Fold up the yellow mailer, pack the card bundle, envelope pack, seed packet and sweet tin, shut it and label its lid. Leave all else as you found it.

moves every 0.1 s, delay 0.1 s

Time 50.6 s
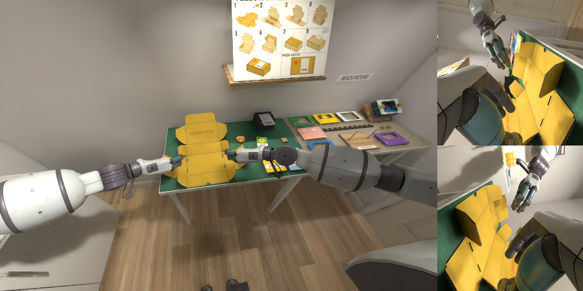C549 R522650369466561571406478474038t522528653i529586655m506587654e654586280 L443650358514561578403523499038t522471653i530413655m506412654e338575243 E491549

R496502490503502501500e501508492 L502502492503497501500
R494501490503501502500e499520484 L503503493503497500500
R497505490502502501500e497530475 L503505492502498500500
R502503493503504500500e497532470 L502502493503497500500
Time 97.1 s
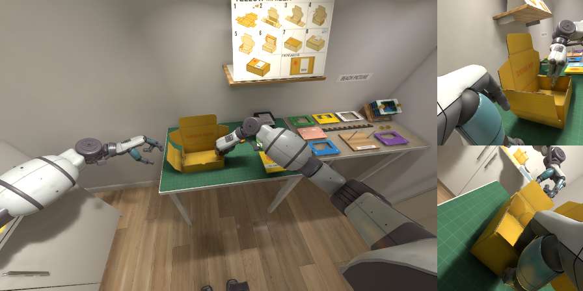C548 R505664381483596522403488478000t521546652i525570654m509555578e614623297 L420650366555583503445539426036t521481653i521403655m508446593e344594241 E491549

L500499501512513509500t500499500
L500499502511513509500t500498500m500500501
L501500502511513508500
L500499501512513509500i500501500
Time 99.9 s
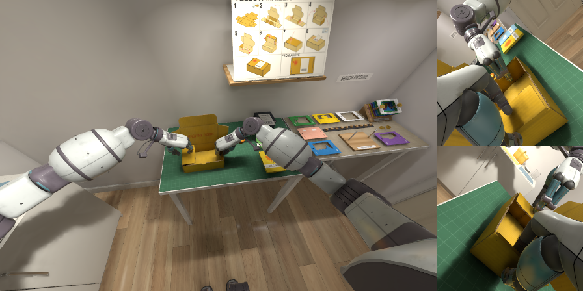C548 R505664380483596522403488478000t522546652i525570654m509555578e613623297 L455652372501597524401505484016t522468652i523417654m508446590e357595270 E491549

L501518501499498508500t499507502i499495502m500499504
L499516500t501498501i500498501m500499503
L499515500t501499500m500499500
L497508501t501495499i500504499m500500497
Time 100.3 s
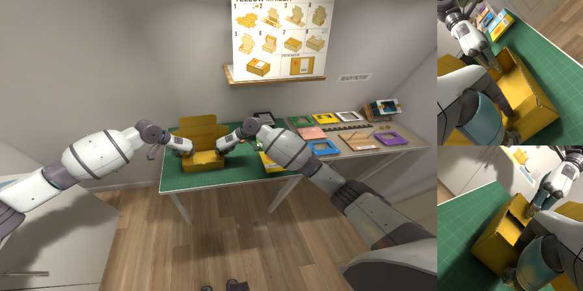C548 R505664381483596522403487478000t522546652i525570653m509555578e613623297 L455659372491597523402495481014t521467653i524421653m508445591e360596274 E491549

L497506501i500503500m500500496
L497505501t500495500i500503500m500500496
Lt500497500m500500496
Li500500501m500500496
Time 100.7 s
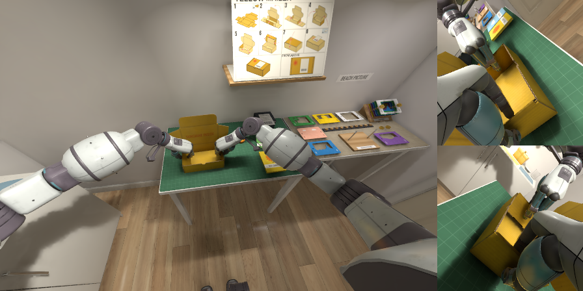C548 R505664381483596522403488478000t522546652i525570653m509555578e614623297 L454661372491597523402495482010t521465652i524423653m509445586e360596274 E491549

Lt500499500
Lm501500500
L497502500500502494500t500492499i501507498m500500501
L495504500501503487500t500491498i501509497
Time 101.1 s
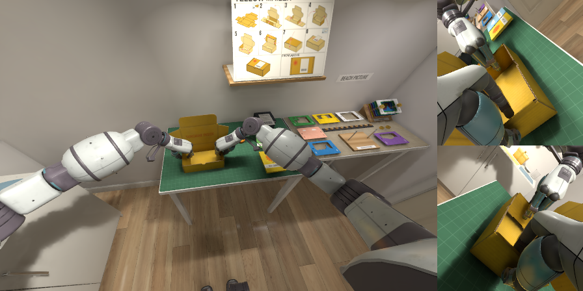C548 R505664381483596522403487478000t522546652i525570653m509555578e613623297 L454660372492597523402496482011t521465653i524423654m509445584e359596274 E491549

L492505500502504484500t501488498i502511497m500500499
L493505500503504484500t501490498m500500498
L493505500503504484500t502490498i502511497
L493507500503504484500t501491498m500499497
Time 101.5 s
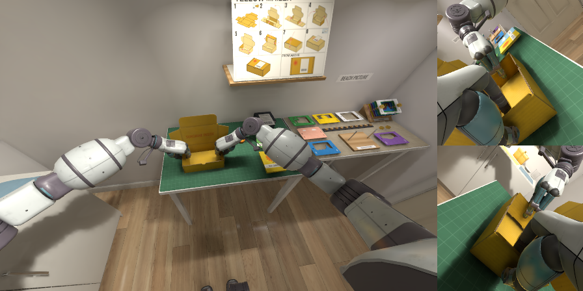C548 R505664381483596522403487478000t522546652i525570653m509555578e613623297 L452661372517595527403521489004t521459652i524425654m509445583e357601264 E491549

L495512501502502490500t501494499i501510498m500499497
L497516501t501499500i501507498m500499497
L499517501499500501500t501502501i501505499
L500516501499499503500t501503501i501504499m500501500e500499504
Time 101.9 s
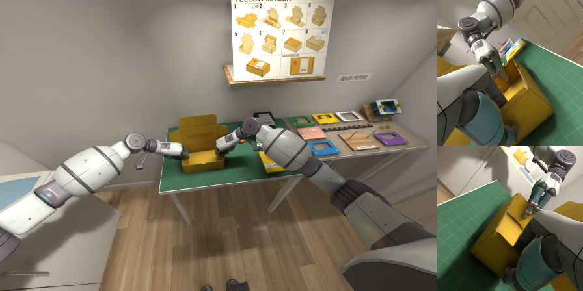C548 R505664381483596522403487478000t522546652i525570654m509555578e613624298 L452664372526592528405529491005t521459652i524423655m509444578e358606262 E491549

L499511501499499505500i500503499m500501503
L498511501498499506500t500501500i500502500m500501506
Rt506514496 L499512501498499506500t500501500i500501500m500501508
L500511501498498506500t500499500i500503500m500501509
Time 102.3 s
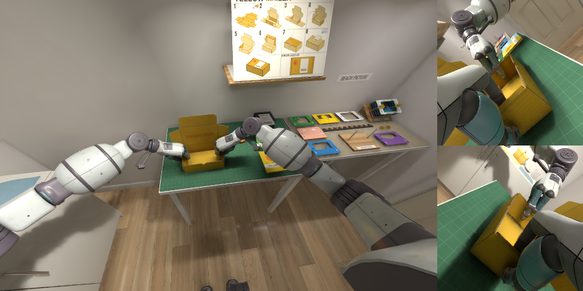C548 R505664381483596522403487478000t521546652i525570654m509555578e613624298 L452664372519594528403523489007t522461653i524423655m509445578e357603264 E491549

L500508501498498505500t501493498i502510497
L500504501498499505500t502485495i503517494m500500505
L500500502498499505500t502483494i503518493m500500501
L501496502499499505500m500499498
